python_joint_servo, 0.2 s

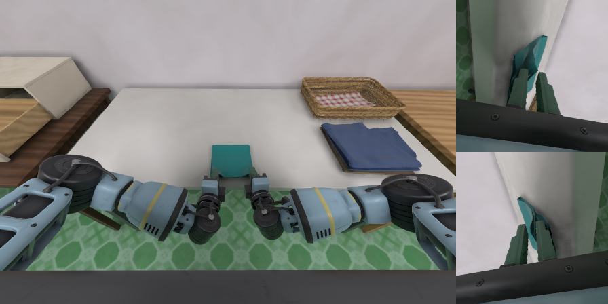R joints 89 29 -113 111 -23 -83 22, 525 -92 27, 95 9 -30, -30 0 -95, 14. L joints 95 18 -120 109 -15 -91 28, 513 45 34, 95 -8 -30, 30 0 95, 14. Torso joints 403. Base. Head 0 50. Camera 192 0 544, 64 0 -77, 0 -100 0
right.servo_j([1.550, 0.509, -1.967, 1.936, -0.394, -1.448, 0.388])
right.gripper.move(0.014)
left.servo_j([1.665, 0.317, -2.099, 1.908, -0.260, -1.591, 0.487])
left.gripper.move(0.014)
torso.move(0.403)
base.move(0.000, 0.000, 0.000)
head.move(-0.002, 0.872)

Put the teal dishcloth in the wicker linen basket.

right.servo_j([1.535, 0.514, -1.972, 1.964, -0.411, -1.478, 0.381])
left.servo_j([1.650, 0.317, -2.103, 1.931, -0.274, -1.622, 0.483])
